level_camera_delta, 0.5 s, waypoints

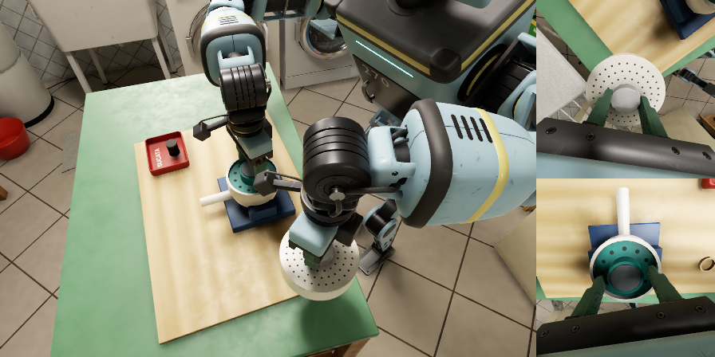R -57 566 461, -1 100 0, -49 0 87, 68. L 61 489 235, 0 100 0, 57 0 82, 42. Base. Camera 1536, -3 80 60, 100 4 0

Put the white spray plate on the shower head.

R489449574500500500500 L461500575500500500490 B500500500
